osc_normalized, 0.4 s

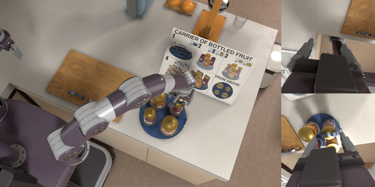R 477 -489 1089, 4 0 -100, -1 -100 0, 78. L 333 303 1183, 0 0 -100, 0 -100 0, 94. Base. Camera -11 -515 2330, 33 15 -93, 41 -91 0

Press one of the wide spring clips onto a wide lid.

[-0.175, 0.385, 0.047, -0.002, 0.020, 0.000, -1.00, 0.000, 0.000, 0.000, 0.000, 0.000, 0.000, -1.00, 0.000, 0.000, 0.000]
